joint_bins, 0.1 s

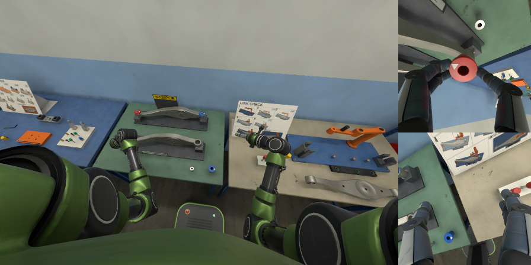R joints 13 -4 120 46 -83 94, 537 -236 262, 50 -2 -87, -30 -94 -15, 126, tips 0 -75 146, 12 74 147, -12 74 147. L joints 31 1 102 -46 -81 -71, 460 555 190, 41 36 -84, -64 77 1, 43, tips 0 30 144, 12 -31 146, -12 -31 146. Torso joints 813. Base. Camera 100 8 956, 54 7 -84, 13 -99 0

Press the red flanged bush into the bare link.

128 128 128 128 128 128 255 128 128 128 128 128 128 128 128 128 130 141 116 131 122 116 59 128 128 128 128 128 128 128 128 128 128 128 128 128
